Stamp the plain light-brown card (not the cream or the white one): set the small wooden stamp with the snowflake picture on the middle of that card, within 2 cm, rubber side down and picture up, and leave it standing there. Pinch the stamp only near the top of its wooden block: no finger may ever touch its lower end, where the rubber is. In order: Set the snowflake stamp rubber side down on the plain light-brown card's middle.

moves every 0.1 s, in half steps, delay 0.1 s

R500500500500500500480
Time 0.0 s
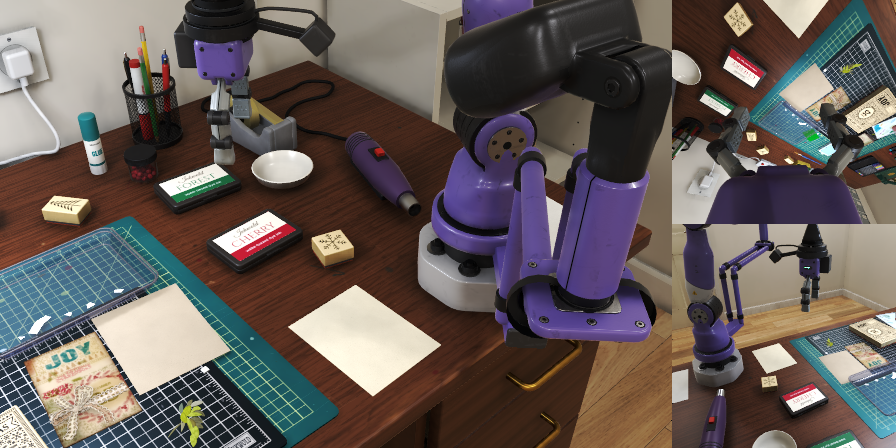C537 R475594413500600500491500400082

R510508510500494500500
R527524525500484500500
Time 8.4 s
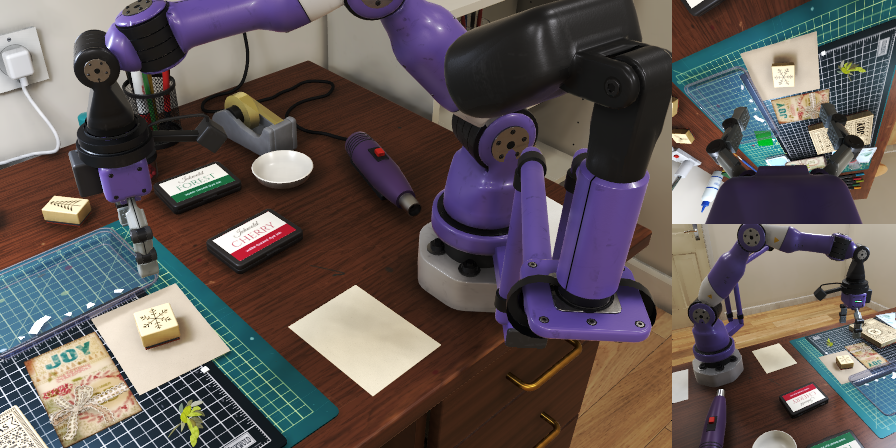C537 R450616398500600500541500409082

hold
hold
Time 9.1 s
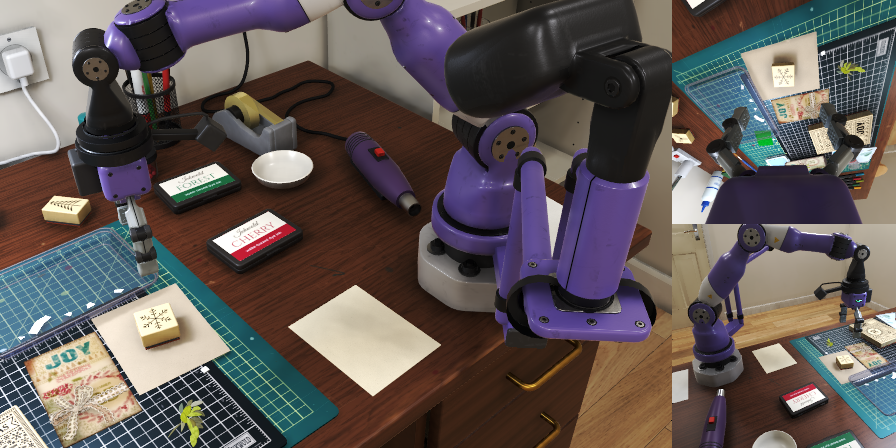C537 R450617398500600500541500409082

done
